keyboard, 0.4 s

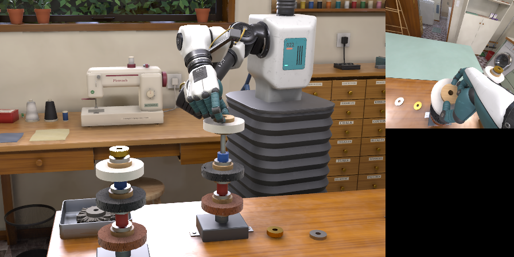R 74 275 1113, 40 91 -7, -17 0 -98, 26, tips 17 19 107, 17 75 108, 6 45 63, -10 43 56, -22 42 51. Base. Camera 551, 0 25 97, 100 0 0

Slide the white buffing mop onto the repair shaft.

> f10 x15
